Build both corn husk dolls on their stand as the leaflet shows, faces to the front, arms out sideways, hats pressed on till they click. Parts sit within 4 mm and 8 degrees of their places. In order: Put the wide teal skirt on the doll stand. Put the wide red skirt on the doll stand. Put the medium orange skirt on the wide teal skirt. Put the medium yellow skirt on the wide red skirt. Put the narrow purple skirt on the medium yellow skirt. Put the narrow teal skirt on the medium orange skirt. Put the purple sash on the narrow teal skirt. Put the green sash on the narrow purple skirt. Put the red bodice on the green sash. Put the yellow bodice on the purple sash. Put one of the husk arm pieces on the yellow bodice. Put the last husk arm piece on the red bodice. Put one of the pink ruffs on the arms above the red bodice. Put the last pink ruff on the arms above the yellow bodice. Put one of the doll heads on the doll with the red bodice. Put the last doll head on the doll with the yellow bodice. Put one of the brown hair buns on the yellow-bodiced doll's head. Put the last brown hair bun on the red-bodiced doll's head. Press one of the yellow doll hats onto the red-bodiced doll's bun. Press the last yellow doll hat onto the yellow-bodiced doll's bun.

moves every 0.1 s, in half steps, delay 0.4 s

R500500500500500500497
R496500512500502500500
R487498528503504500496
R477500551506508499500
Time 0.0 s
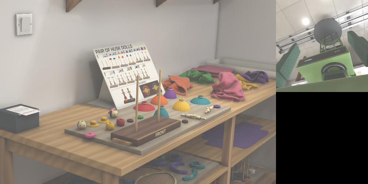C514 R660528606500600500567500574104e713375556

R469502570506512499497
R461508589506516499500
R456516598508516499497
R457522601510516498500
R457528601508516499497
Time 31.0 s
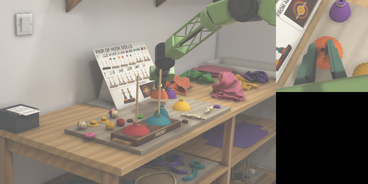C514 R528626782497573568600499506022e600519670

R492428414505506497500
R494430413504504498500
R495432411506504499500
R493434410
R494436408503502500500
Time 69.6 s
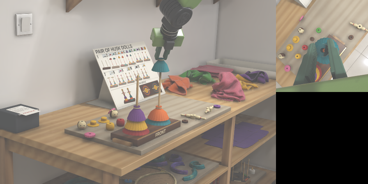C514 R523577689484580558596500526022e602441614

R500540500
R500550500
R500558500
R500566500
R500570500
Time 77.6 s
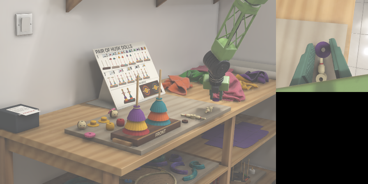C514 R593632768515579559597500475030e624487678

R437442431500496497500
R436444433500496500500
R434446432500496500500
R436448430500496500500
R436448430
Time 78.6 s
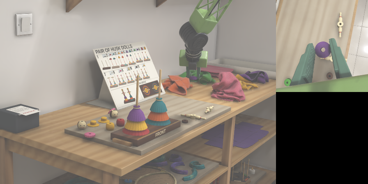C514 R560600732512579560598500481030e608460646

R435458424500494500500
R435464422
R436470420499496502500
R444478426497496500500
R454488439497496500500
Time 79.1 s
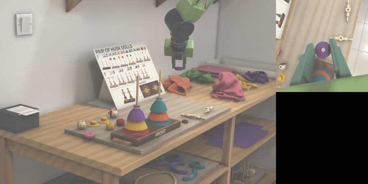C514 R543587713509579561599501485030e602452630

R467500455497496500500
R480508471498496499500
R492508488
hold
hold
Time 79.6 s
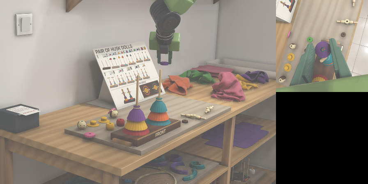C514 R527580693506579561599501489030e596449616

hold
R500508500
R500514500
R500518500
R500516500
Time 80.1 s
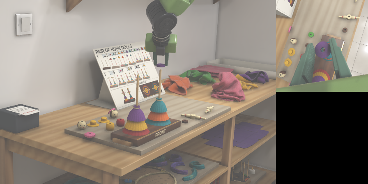C514 R524581689505580560600500491030e594450614

R500518500
R500524500
R500532500
R500540500
R500550500
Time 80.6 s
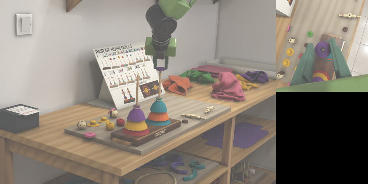C514 R524585689506580560600500491030e593452614

R500556500
R500558500499498502500
R500556500
R500548500
R500540500
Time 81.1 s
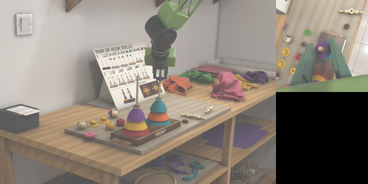C514 R524594689506580560600500491030e590458616

R500532500
R500526500
R500518500
R500512500
hold
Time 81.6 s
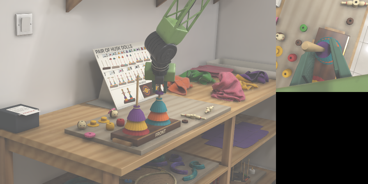C514 R524608689505580560600500492030e585466619

hold
hold
R500500500500500500512
hold
hold
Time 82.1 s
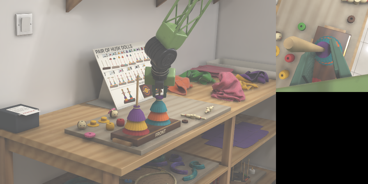C514 R524612689504580560600501492030e584469619

hold
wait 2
R501482493501502498500
R500462487501504498500
R499436489501506498500
R503422497500508497500
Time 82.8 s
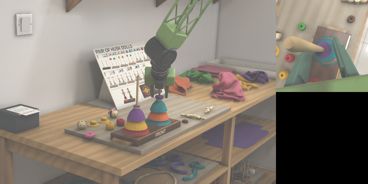C514 R524612689504580560600501492042e584470619

R502408510500508497500
R502402520500508497500
R500402531501508498500
R497408539501506498500
R490426544
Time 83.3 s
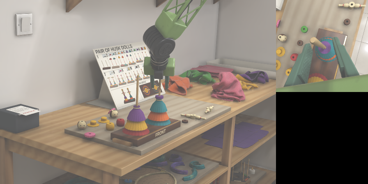C514 R524602687507579560599500489042e587462616

R482448545500502500500
R472476547500502503500
R464500551500502503500
R459526554500502503500
R459546554500504503500
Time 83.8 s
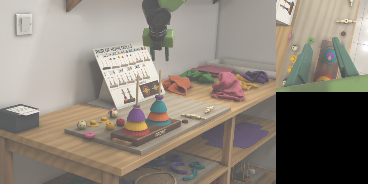C514 R524575696512579560598498482042e594451616

R465566546502504501500
R469586539502504501500
R476602530
R483606525500502500500
R488606518500502500500
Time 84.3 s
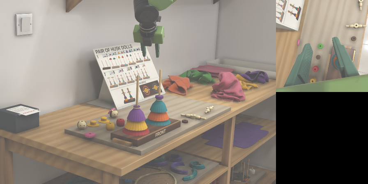C514 R515577709513580559598500479042e590463624

R487610516502504501500
R493608512
R494606511500502500500
R495596506
R497582503
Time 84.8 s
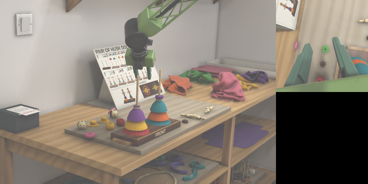C514 R509600717514580558597500476042e581488632

R499558502
R500540500
R499520502
hold
hold
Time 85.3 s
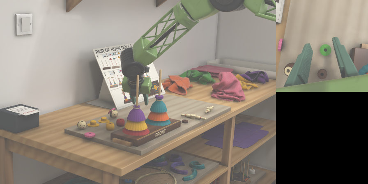C514 R507628719516580558597499474042e576510635

hold
R500516500
R500530500
R500534500500502500500
R500524500
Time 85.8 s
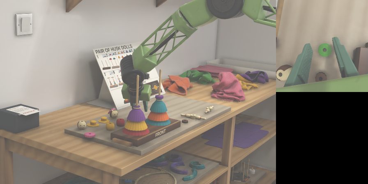C514 R507635720516580558597500474042e575514636

R501516498
R500510500
R500504500
hold
R500500500500500500482
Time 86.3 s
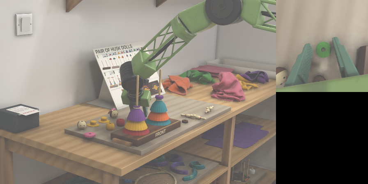C514 R507642720516580558596500473042e575519636

hold
hold
hold
hold
hold
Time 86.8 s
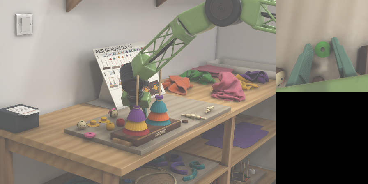C514 R507643720516580558596500473034e574520636

R500484500
R500462497502498501500
R499440486503498500500
R497428472504498498500
R492420455504498498500
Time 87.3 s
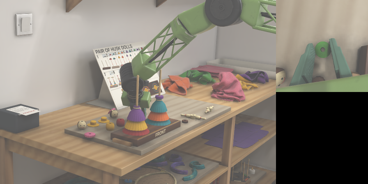C514 R507642720516580558596500473031e574520636

R491414444504498498500
R493414435
R494418434500500497500
R494418431
R493420430498502499500
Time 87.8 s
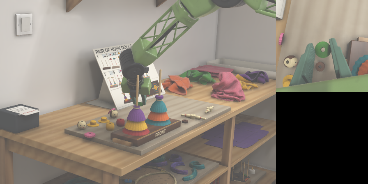C514 R506624712515578561597501476031e575505631

R494422428
R497424428498502499500
R499426425
R499430422498502499500
R498436416
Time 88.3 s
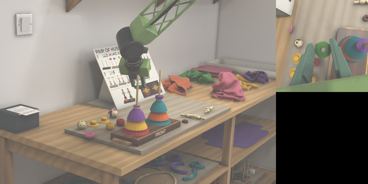C514 R504602694516577561597500476031e576483618

R498446413497504500500
R497462418
R498478429497502500500
R500498449496500502500
R502508468
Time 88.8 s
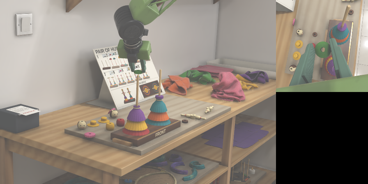C514 R504584673516578561597499475031e579466604

R500510487
hold
hold
hold
R500508500
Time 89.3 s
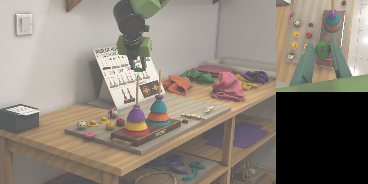C514 R504580659516579559596500474031e580458594

R500514500
R500516500
R500516500
R500520500
R500524500
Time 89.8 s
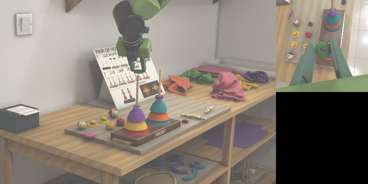C514 R504582658516580558596500474031e580459594

R500532500
R500540500
R500552500
R500558500
R498556499
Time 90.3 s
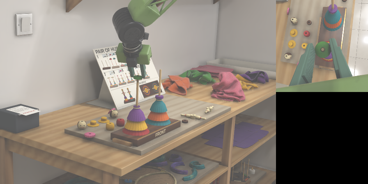C514 R504588658516580558597500474031e578462594

R498554499499500502500
R500548500
R500542500
R500534500
R500524500
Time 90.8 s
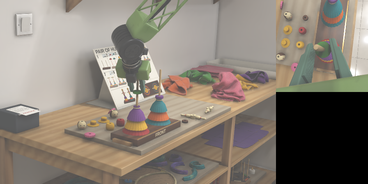C514 R504600658516580558596500474031e574471596

R500516500
R500512500
R500506500
hold
hold
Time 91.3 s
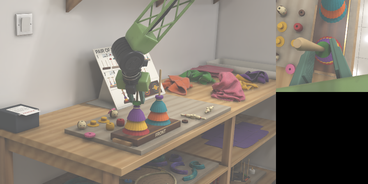C514 R504611658516580558596500474031e571477597

R500500500500500500511
hold
hold
hold
hold
hold
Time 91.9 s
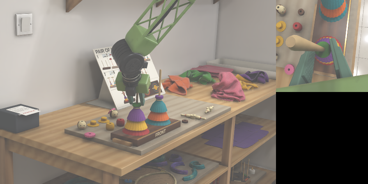C514 R504612658516580558596500474031e570478597

R498488490498504499500
R492478481494506501500
R478480467490510502500
R463488463486514504500
R451496471489514504500
R446496490493512505500
